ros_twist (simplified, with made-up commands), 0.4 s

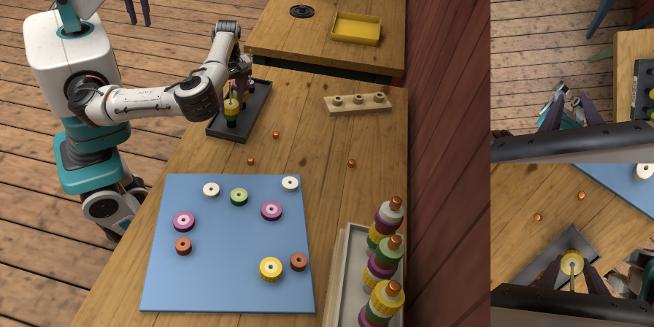R 447 -198 92, 1 0 -100, -100 7 -1, 51. L 282 193 239, 1 0 -100, 79 -62 1, 40. Base. Camera 76 -1103 870, 29 62 -73, 91 -42 0

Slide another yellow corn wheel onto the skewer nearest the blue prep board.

right_twist: {linear: {x: 0.000, y: 0.000, z: 0.020}, angular: {x: 0.01, y: 0.00, z: 0.00}}
right_gripper: {position: 0.066}
left_twist: {linear: {x: 0.000, y: 0.000, z: 0.000}, angular: {x: 0.00, y: 0.00, z: 0.00}}
left_gripper: {position: 0.040}
cmd_vel: {linear: {x: 0.000, y: 0.000}, angular: {z: 0.000}}
